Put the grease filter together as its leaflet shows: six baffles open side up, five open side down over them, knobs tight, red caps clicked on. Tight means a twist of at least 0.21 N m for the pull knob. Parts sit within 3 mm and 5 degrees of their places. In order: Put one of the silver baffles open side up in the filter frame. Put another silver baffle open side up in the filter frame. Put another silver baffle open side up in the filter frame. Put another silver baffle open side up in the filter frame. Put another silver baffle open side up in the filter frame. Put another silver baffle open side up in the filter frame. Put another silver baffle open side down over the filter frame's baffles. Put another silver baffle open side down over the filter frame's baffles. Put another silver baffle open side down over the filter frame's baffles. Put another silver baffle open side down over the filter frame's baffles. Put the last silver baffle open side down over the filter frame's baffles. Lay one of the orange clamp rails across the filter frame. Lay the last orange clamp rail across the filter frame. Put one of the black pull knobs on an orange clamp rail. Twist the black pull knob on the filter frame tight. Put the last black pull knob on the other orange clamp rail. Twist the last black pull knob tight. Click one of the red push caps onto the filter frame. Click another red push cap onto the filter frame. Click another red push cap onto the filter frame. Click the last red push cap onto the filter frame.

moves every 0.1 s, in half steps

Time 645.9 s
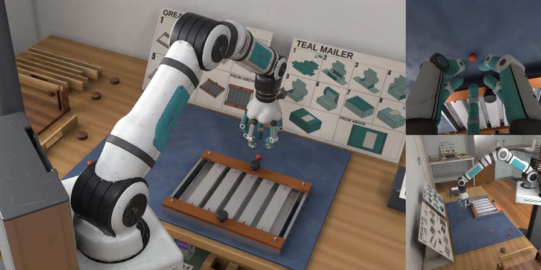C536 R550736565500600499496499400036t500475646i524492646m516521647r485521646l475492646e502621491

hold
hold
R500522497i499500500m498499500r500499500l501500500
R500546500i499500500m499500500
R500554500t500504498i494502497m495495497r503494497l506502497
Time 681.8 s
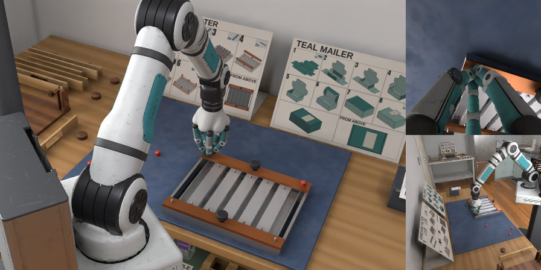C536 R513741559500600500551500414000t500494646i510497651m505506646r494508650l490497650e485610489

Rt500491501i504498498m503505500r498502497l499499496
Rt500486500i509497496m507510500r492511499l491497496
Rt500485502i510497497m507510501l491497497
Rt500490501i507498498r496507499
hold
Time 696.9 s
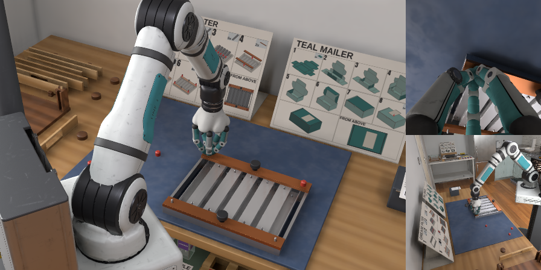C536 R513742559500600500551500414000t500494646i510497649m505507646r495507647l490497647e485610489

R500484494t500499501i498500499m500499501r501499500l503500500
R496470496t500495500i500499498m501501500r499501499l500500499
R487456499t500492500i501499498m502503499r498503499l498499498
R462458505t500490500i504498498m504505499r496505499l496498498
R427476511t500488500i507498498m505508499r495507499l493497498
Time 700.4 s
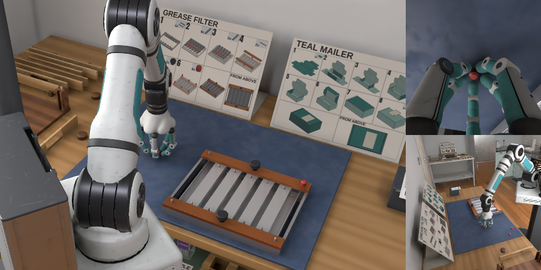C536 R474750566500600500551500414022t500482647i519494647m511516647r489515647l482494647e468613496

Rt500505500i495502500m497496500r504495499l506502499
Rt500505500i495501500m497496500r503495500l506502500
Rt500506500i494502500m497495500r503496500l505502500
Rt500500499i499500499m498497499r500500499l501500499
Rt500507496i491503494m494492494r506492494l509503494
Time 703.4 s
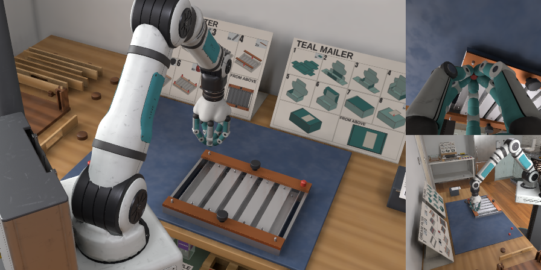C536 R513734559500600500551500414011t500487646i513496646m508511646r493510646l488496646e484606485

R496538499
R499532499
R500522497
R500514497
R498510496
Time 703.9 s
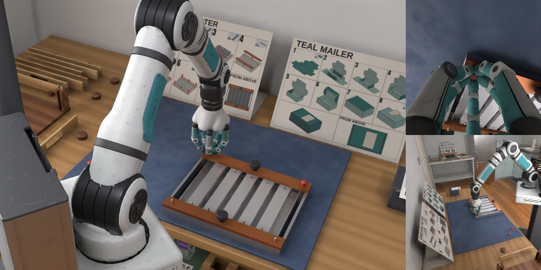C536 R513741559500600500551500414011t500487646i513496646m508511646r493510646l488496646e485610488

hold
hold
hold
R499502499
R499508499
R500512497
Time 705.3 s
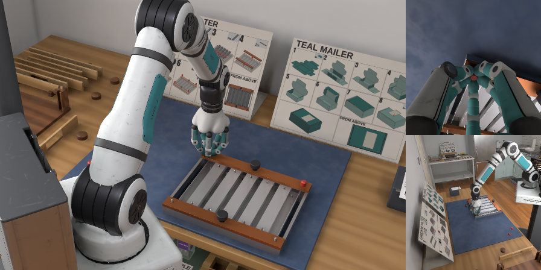C536 R513742559500600500551500414010t500487646i513496646m508511646r493510646l489497646e485611489

R500498497
R500494497
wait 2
R499496499t500512493i485505491m490486490r510485489l516505490
R499498499t500504498i495502497m496495497r504495497l506502497
Rt500499500i501500500m500501500r499500500l499500500
hold
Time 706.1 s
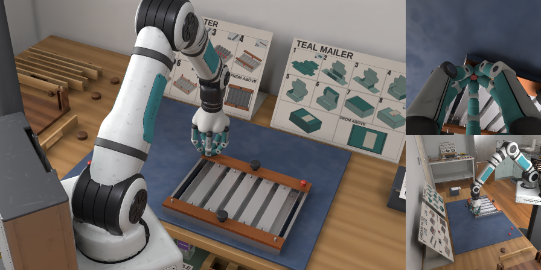C536 R513742559500600500551500414013t500486647i515496647m509513647r492512647l487496646e485610489

Rt500499499m500500499r500500499
R500500497i500500499m500500499r500500499l500500499
Rt500497499i502499499m502502499r499502499l498499499
Rt500494501i506498500m504505500r496505500l493497500
Ri507497500r495506500l492497500
Ri504498501m502503501r497504501l495498501
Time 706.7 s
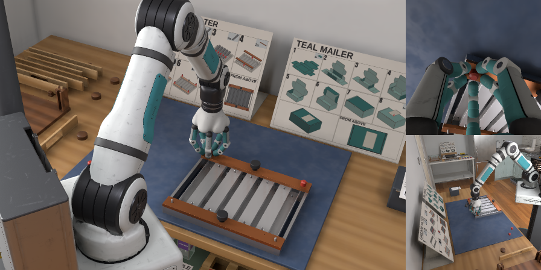C536 R513742559500600500551500414025t500480647i520494646m512517646r488516646l481494646e485610489

Rt500499500i501499501
hold
hold
R500486497t500498500i501500500m501501500r499501500l499500500
R497474497
R491462495t500498500
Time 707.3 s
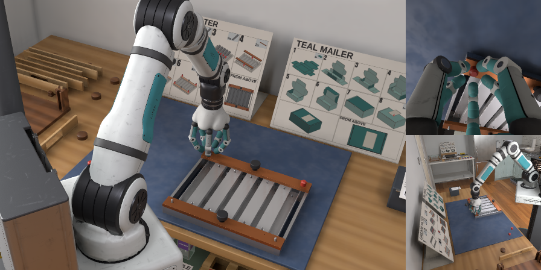C536 R512738559500600500551500414029t500478647i521493647m513518647r487518647l479493647e484608487

R478456491
R448466482500498500500
R418482473500496500500
R401494468500494500500
R397496467500494500500
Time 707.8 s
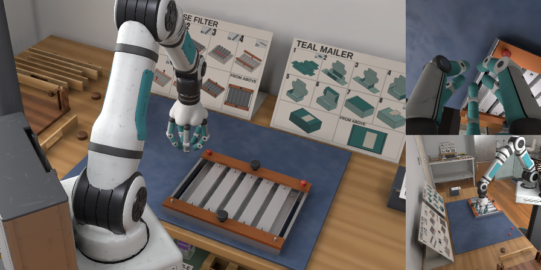C536 R494734553500600500554500416030t500477647i522493647m513519647r486518647l479493647e477602481

R397498467
R398498465499496501500
R398498465500494503500
R397498467501494501500
R397498467500496500500
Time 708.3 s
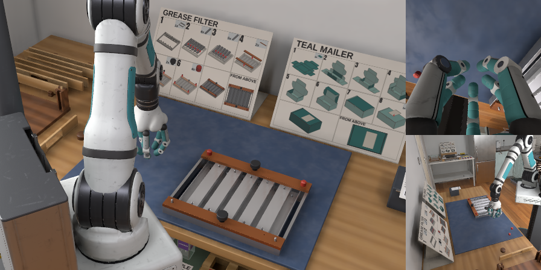C536 R467733545501600500557500418030t500477647i522493647m513519647r486518647l479493647e465597475

R398498468499496501500
R400498466499494501500
R400498466500494503500
R403498466500496503500
R410500470501496501500
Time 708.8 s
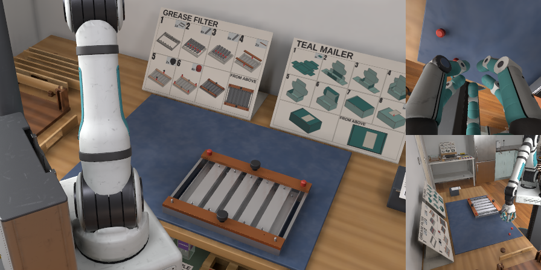C536 R440733537500600500561500421030t500477647i522493647m513519647r486518647l479493647e456595470

R433508478500496500500
R459516486
R481512494
hold
hold
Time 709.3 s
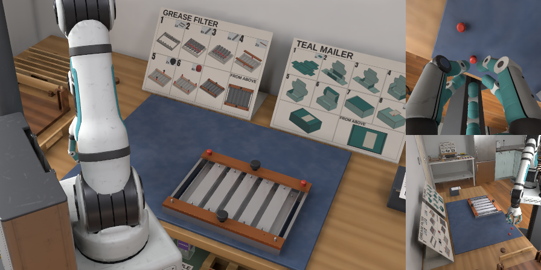C536 R432736534501600500562499422030t500477647i522493647m513519647r486518647l479493647e451596471

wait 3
R501500499
hold
hold
R501498499
hold
R501502499
R500522497
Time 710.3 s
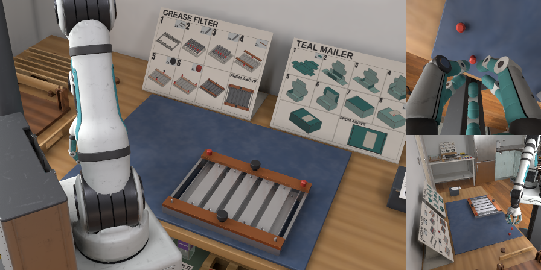C536 R432737534500600500562500422030t500477647i522493647m513519647r486518647l479493647e451596471

R500544497
R500554497
R500550497
R501538496
R503526497
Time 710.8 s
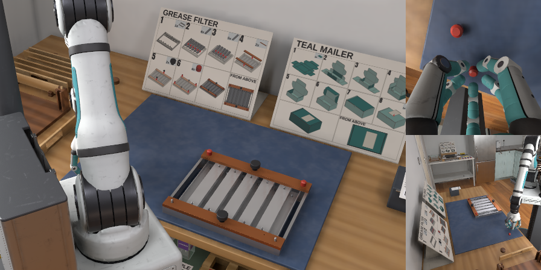C536 R432749534500600500562499422030t500477647i522493647m513519647r486518647l479493647e449601479

R501514499
hold
hold
hold
Rt500504500i496501500m498497500r503497500l503501500
Rt500505500i495502500m497495500r503496500l505501500
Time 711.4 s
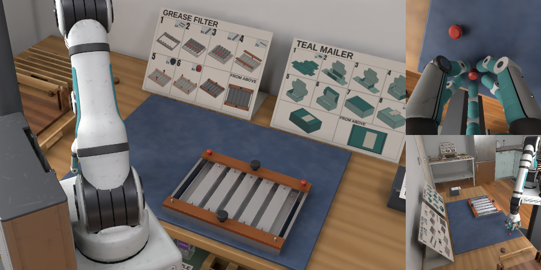C536 R432750534500600500562500422025t500480647i519494647m512517647r488517647l480494647e448602481

Rt500505500i495502500r503496500
Rt500505500i494502500m497495500r503495500l505501500
Rt500505500i494502500m496495500r503495500l505502500
Rt500505500i494502500m496495500r504495500l505502500
Rt500505500i494502500m496495500r504495500l505502500
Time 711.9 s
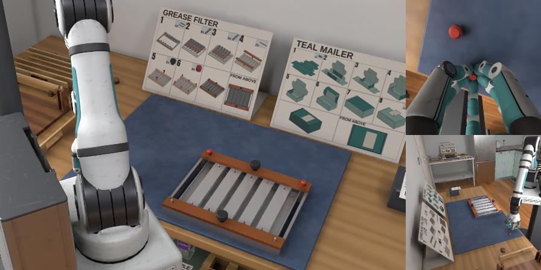C536 R432750534500600500562500422013t500486647i514496648m509512648r491512648l486495647e448602481

Rt500503498i495502497m497496497r503496497l504501497
Rt500509494i487504491m492488491r508488491l512504492
Rt500514491i479507485m487482485r513482485l520507486
Rt500516490i477507484m486481484r515481484l522507485
Ri478507485
Rr514482485l521507486
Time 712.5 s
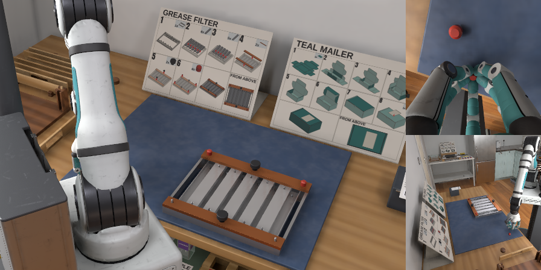C536 R432750534500600500562500422010t500487646i512496647m507510647r492511647l487496646e448602481

hold
hold
R501488499
R501474499
R501454499
R503440497
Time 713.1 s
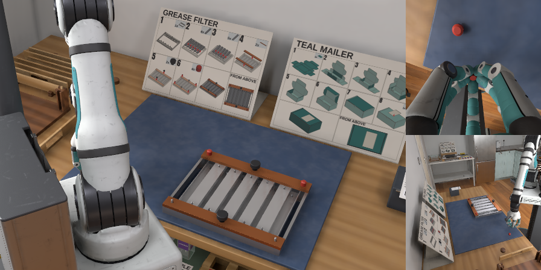C536 R432744534500600500562500422010t500487646i512496647m507510647r492511647l487496646e449599477

R514430491
R529430483
R557452471
R582480459
R593496453
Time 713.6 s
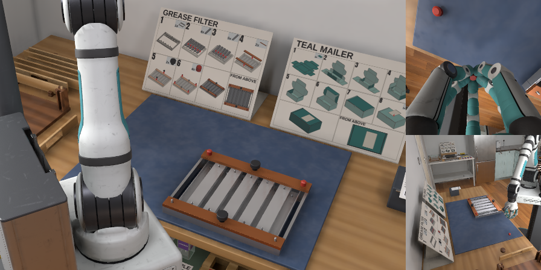C536 R446732527500600500562500422010t500487646i512496647m507510647r492511647l487496646e457592463

R593500453
R593500453
R593498453
R595498454
R593500453
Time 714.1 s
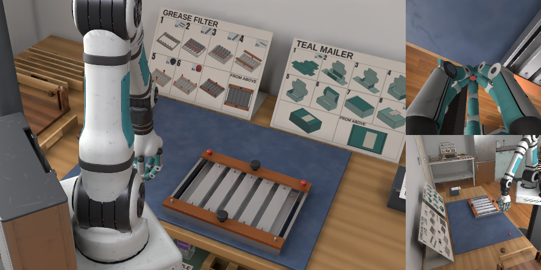C536 R471732515499600500562500422010t500487646i512496647m507510647r492511647l487496646e464589454

R589500455
R584500458
R567500467
R546498477
R524498489
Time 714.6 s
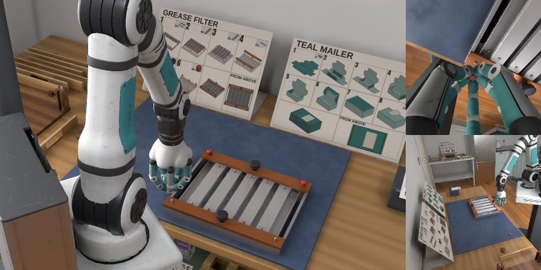C536 R488732507499600500562500422010t500487646i512496647m507510647r492511647l487496646e468588449

hold
hold
hold
R501520499
R503538497
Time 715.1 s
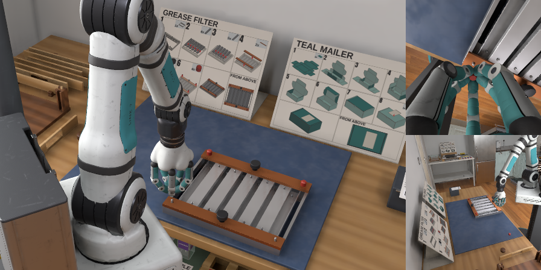C536 R488735507500600500562500422010t500487646i512496647m507510647r492511647l487496646e469588450

R503540497
R501528499
R500518497
R500514497
hold
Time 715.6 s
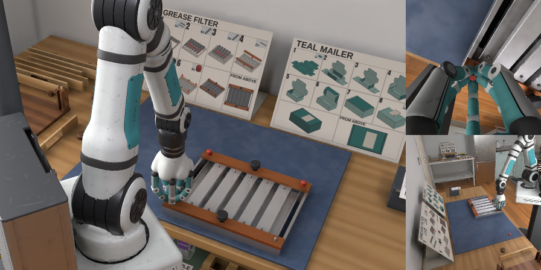C536 R488741507500600500562500422010t500487646i512496647m507510646r492510647l487495646e472590458

R500502497
hold
Rm488482486r514481485
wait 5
R500504497
R500510497
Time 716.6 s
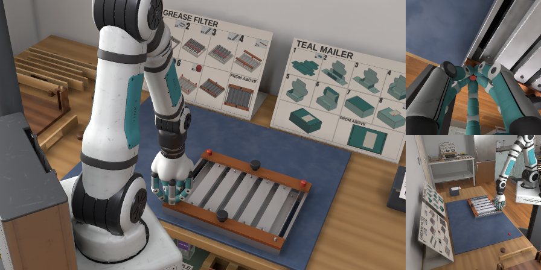C536 R488742506500600500562500422010t500487646i512496647m508510646r492510647l487495646e472591459

R500512497
R500514497
hold
Ri478507485m486482485r514482485
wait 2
R500508497
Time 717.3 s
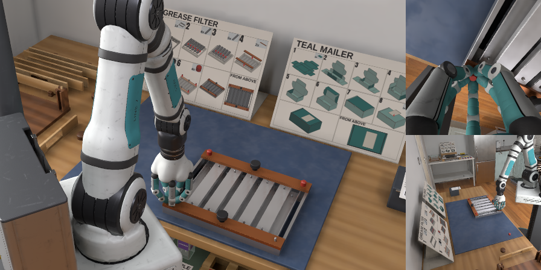C536 R488743507500600500562500422010t500487646i512496646m508510646r492510646l488495646e472591460

R500502497
R500498497
R500496497
hold
R500496497
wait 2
R500498497t500508496i488504493m493490493r507490493l511504494
R500500497t500501500i499500500m500499500r500499500l501500500
Rt500499500i501500500m500501500r500501500l499500500
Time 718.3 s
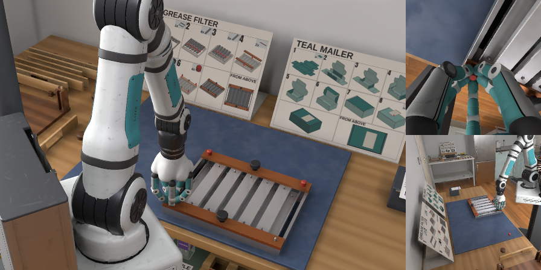C536 R488742507500600500562500422013t500486647i513495647m509511647r491512647l486495647e472591459

Rm500501500r500501500
Rt500499499i500500499m500500499r500500499l499500499
Ri501500499m500501499r499501499
Rt500495499i505498499m503504499r497504499l495499499
R500500497t500493500i507498500m504506500r496506500l493498500
Rr497504500l494498501
Rt500498500i503499500l497499501
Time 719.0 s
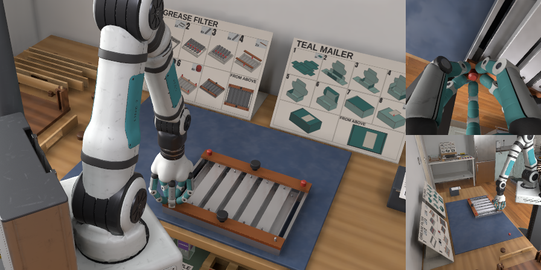C536 R488743506500600500562500422026t500479646i519494647m512516646r488516646l480493646e472591460

Rm500501500l500500501
Rt500501500
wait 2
R500488497t500498501i502499501m501501500r499502501l498500500
R499474499
R492460503i502500500r499502500
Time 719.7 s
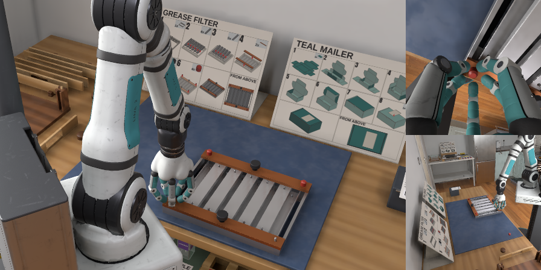C536 R488740507500600500562500422028t500478647i521493647m513518647r487518647l479493647e471590457

R481454512t500499500
R453466533
R425484551
R411496559
R409500562
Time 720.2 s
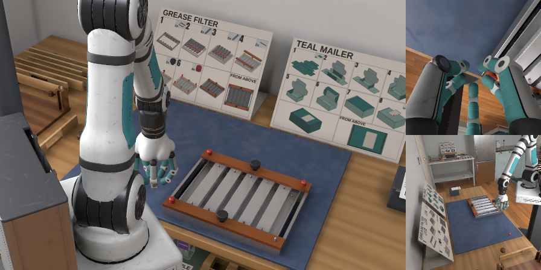C536 R474733516501600499562499422030t500477647i522493646m513518647r486519646l478493647e466589456

R409500562
R410500561
R410498561
R409498562
R409500562
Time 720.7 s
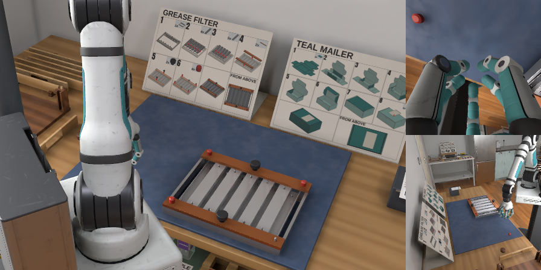C536 R450733534501600499562499422030t500477647i522493646m513518647r486519646l478493647e458593467

R410500561
R413500561
R420500556
R439508542
R461516527
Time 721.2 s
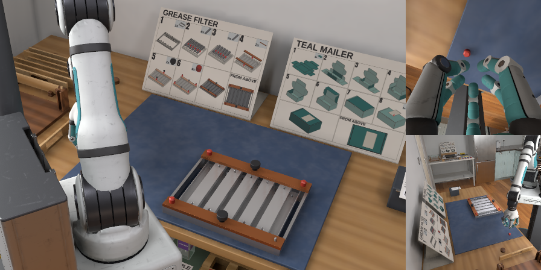C536 R428734549501600499562499422030t500477647i522493646m513518647r486519646l478493647e449600479

R482512510
hold
hold
hold
R503524500
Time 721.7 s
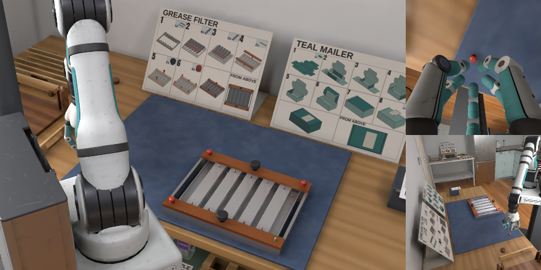C536 R426736550500600500562499422030t500477647i522493646m513518647r486519646l478493647e448602480

R501548501
R501556499
R501548499
R501538499
R501528499
